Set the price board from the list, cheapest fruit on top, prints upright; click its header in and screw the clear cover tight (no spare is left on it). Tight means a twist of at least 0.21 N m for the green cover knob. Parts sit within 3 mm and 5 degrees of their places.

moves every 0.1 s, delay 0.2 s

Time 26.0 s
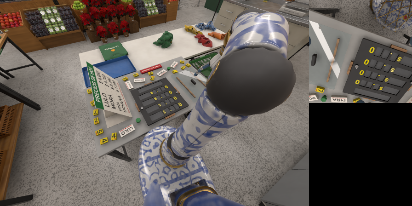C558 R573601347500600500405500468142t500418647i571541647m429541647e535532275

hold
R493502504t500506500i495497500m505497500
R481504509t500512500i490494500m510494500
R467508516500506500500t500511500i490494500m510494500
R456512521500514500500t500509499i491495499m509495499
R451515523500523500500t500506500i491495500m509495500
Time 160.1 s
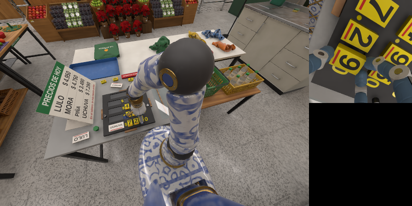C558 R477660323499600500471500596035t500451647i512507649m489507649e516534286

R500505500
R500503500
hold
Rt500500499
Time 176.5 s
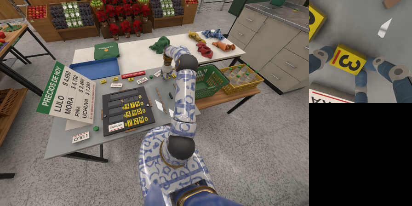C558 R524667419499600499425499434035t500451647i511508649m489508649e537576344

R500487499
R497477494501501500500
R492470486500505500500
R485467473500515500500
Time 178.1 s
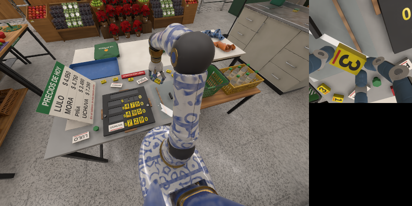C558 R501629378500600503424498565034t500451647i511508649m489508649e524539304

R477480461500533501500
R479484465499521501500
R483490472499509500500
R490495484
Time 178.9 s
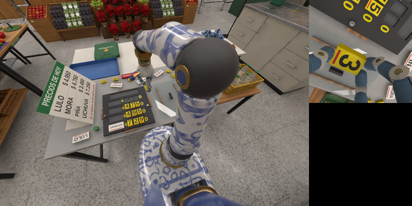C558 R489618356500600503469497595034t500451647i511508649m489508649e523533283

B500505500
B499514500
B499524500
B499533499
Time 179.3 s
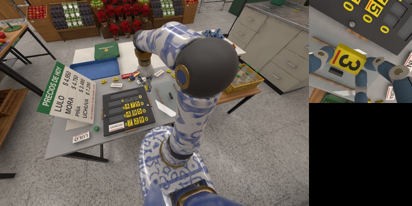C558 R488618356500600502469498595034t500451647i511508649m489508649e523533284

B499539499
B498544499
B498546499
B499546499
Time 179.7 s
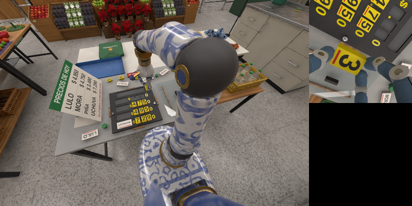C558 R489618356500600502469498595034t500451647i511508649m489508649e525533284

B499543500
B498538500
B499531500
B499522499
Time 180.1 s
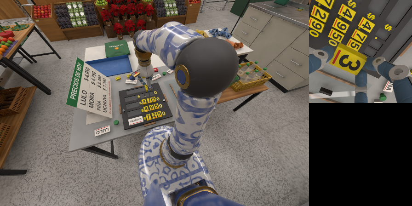C558 R489618356500600502469498595034t500451647i511508649m489508649e525533284

B500512499
hold
hold
hold
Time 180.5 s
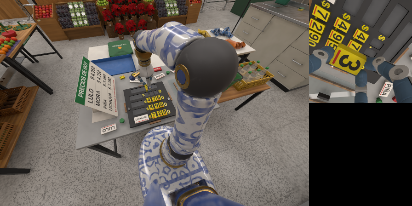C558 R489618356500600503469498595034t500451647i511508649m489508649e524533284

hold
R500500500
R500504500e500504500
R500510500e500511500
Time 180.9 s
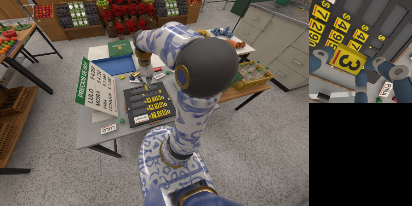C558 R489618356500600503469498595034t500451647i511508649m489508649e523533284

R500517500e500518500
R500523500e500521500
R500528500e499522501
R500525500e500522501
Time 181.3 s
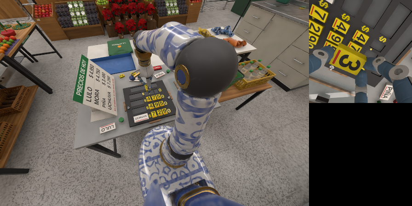C558 R489619356500600502469498595034t500451647i511508649m489508649e523532284

R500522500e500522500
R501521500e500522500
R500521500e500522500
R500521501e500522500
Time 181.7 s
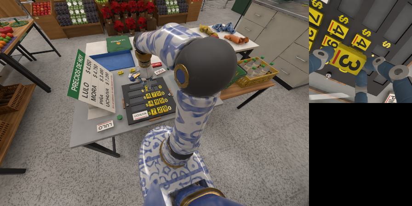C558 R489620356500600502469498595034t500451647i511508649m489508649e523532284

R500521500e500522500
R500521500e500522500
R501521500e500522500
R500521500e500522500
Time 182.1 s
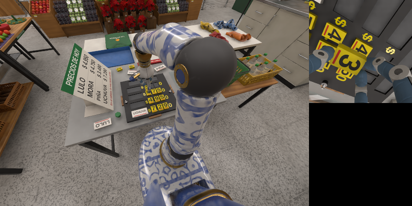C558 R489620356500600502469498595034t500451647i511508649m489508649e523532284

R500517500e501521499
R500511500e501517498
hold
hold
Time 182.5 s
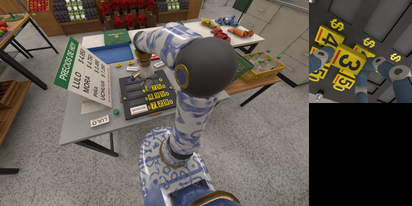C558 R489619356500600503469498595034t500451647i511508649m489508649e523532284

hold
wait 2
B501500500
B508500500
B519500500
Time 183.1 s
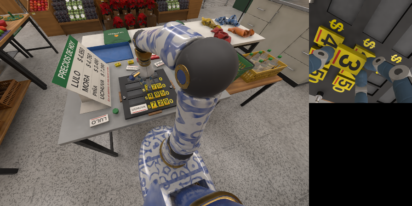C558 R489618356500600503469498595034t500451647i511508649m489508649e523533284

B529499501
B535499501
B537499501
B535499501
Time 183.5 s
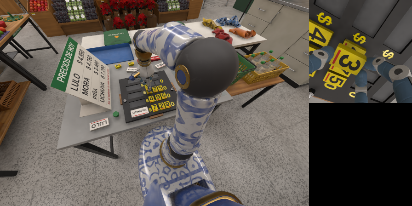C558 R489618356500600503469498595034t500451647i511508649m489508649e523533284

B528499501
B518500500
hold
hold
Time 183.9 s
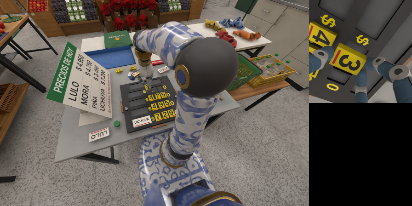C558 R489619356500600502469498595034t500451647i511508649m489508649e523533283

hold
hold
hold
hold
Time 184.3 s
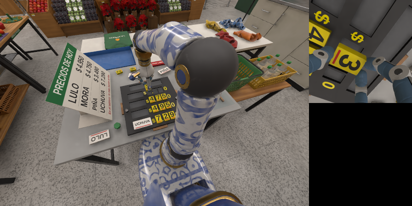C558 R489618356500600503469498595034t500451647i511508649m489508649e523533284

R504511500500501500500
R507521501500502501500
R505517501
hold
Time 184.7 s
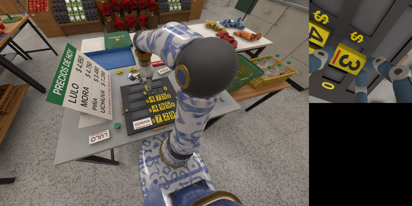C558 R489620356500600502469498595034t500451647i511508649m489508649e523533284

hold
hold
R499502501
R499505502499500501500
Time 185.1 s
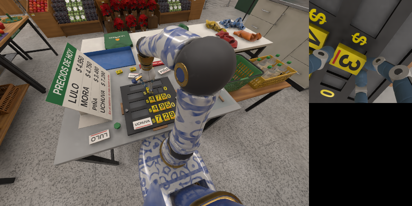C558 R490624356499600502470498595034t500451647i511508649m489508649e523533285

R499507501
R500507500
R500507500
R500506500
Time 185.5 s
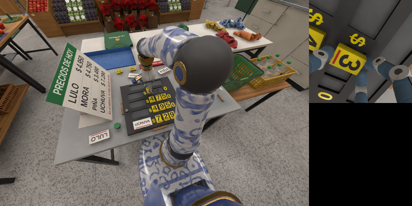C558 R490626357499600502470498596034t500451647i511508649m489508649e523533286

hold
hold
Rt500491500i503502500m497502500
Rt500489500
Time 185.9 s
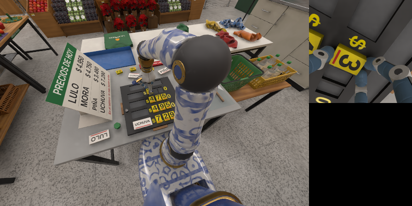C558 R490628357499600502470498596034t500451647i511508649m489508649e523534287

Rt500489500i503502500
Rt500496499i503502500m497501500
Rt500499499i501501500m499501500
Rt500501499m499500500
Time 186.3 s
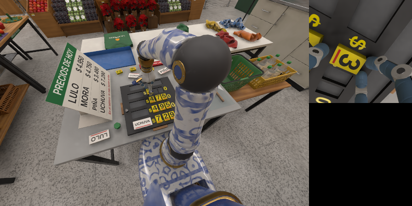C558 R490628357499600502470498595044t500443647i514509648m486509649e523534287

Rt500502500i500499500
Rt500503501
Rt500501501
hold
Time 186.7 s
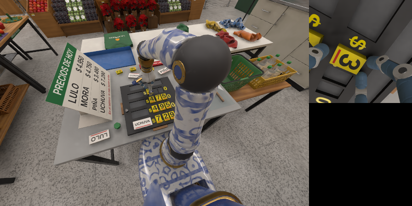C558 R490628357499600502470498596045t500444646i515510648m485510649e523534287

Rt500499500
hold
R500499500
R500494500
R499487502i501500499m499500499
R494480508500497500500i502501499m498501499
R488477517500492500500
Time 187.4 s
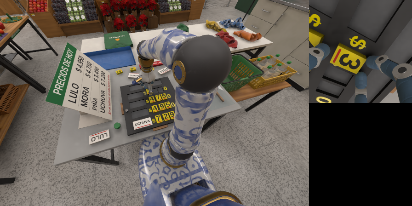C558 R490628357499600502470498595045t500444647i515509648m485510649e523534287

R481482528500482499500i501500499m499500499
R475490535501472498500
R473496537501466498500
R475498535502463498500
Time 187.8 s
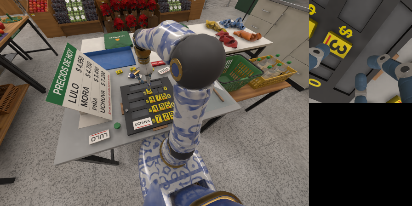C558 R485619363499600502458498591047t500444647i516510647m484510647e521535292

R476499533502462498500
R477500531502461499500
R477501531502461499500
R477501531503462499500
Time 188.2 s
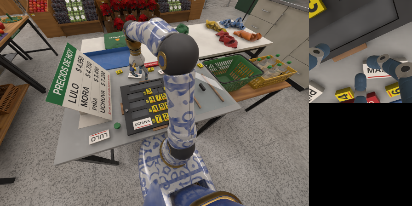C558 R474618378501600503418499557046t500444647i516509647m484510647e515541307

R476501533503463500500
R476503535503464500500
R474507538503466500500
R472512538502471501500
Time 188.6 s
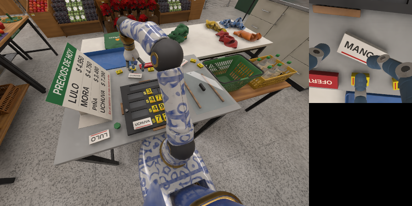C558 R464618391499600505400499505046t500444647i516509647m484510647e510551320

R478518529502483501500
R486522518501493500500
R494514508
hold
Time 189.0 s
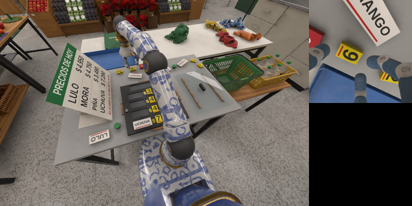C558 R454623405496600506406498465046t500444647i516509647m484510647e501568333

R500500500501501501500
hold
hold
R500502499
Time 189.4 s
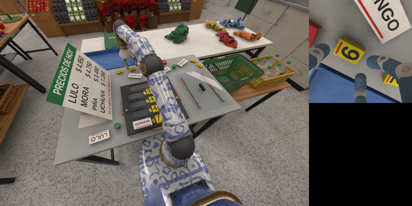C558 R452627408496600507407498464046t500444647i516509647m484510647e499572335

R501506499501500500500
R501509499
R501510499
R500510500
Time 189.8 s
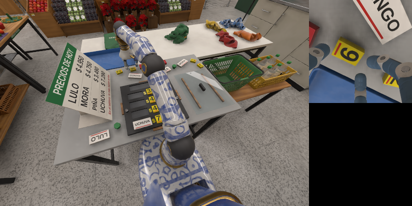C558 R452628407495600508407498464046t500444647i516509647m484510647e500571335

R500508500
hold
R500501500
hold
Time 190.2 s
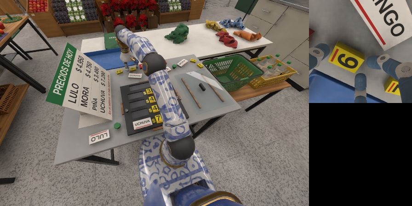C558 R452632407495600508407498464046t500444647i516509647m484510647e501570334

hold
Rt500507499i497498500m503498500
hold
Rt500505500i497498500m503498500
Rt500502500i497498500m503498500
Rt500503501i497498500m503498500
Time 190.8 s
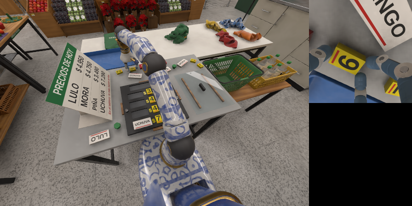C558 R452633407495600508407498464040t500449646i515508647m485508647e501570335

Rt500505501i497498500m503498500
Rt500506501i497498500m503498500
Rt500506500i497498500
Rt500506499i497497500m503497500
Rt500505498i497496499m503496499
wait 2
